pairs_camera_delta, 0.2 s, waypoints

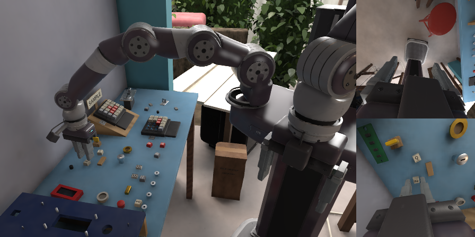R -318 124 838, 2 85 53, 95 15 -27, 25. L 202 121 435, 1 85 53, -72 -36 59, 94. Base. Camera 585, -1 -85 -53

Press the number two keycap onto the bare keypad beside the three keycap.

R: position x=+0 y=+0 z=+0 rotation rx=-0.1 ry=-0.1 rz=+0.2 | L: position x=+0 y=+0 z=+0 rotation rx=+0.0 ry=+0.0 rz=+0.0 | base forward=+0 left=+0 turn_left=+0.0
